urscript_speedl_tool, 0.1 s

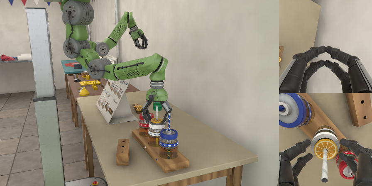R 73 394 1030, 0 100 0, -94 0 35, 63, tips 19 -40 146, 18 40 146, -18 39 146, -18 -40 147. L 30 127 1878, 44 85 29, 71 -52 47, 0, tips 18 7 146, 18 -6 146, -18 -9 146, -18 4 146. Base. Camera 543, 0 25 97, 100 1 0

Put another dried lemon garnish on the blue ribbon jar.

speedl(in_tool([0.003, -0.002, -0.021, 0.00, 0.00, 0.00]), a=5) # right
rq_move(126) # right
set_thumb([0.000, 0.000, 0.000]) # right
set_index([0.000, 0.000, 0.000]) # right
set_middle([0.000, 0.000, 0.000]) # right
set_ring([0.000, 0.000, 0.000]) # right
speedl(in_tool([0.000, 0.000, 0.000, 0.00, 0.00, 0.00]), a=5) # left
rq_move(255) # left
set_thumb([0.000, 0.000, 0.000]) # left
set_index([0.000, 0.000, 0.000]) # left
set_middle([0.000, 0.000, 0.000]) # left
set_ring([0.000, 0.000, 0.000]) # left
set_base([0.000, 0.000, 0.00])
